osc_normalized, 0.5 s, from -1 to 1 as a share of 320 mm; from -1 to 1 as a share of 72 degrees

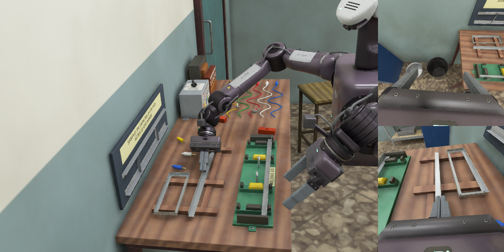R 572 -51 37, 0 80 -61, 100 0 0, 1. L 266 438 302, 68 5 -73, -1 -100 -8, 110. Base. Camera 274 1242 854, 23 -87 -44, -97 -21 -9

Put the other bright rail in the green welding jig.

[-0.001, -0.001, 0.063, 0.000, 0.000, 0.000, 1.00, 0.000, 0.000, 0.000, 0.000, 0.000, 0.000, -1.00, 0.000, 0.000, 0.000]
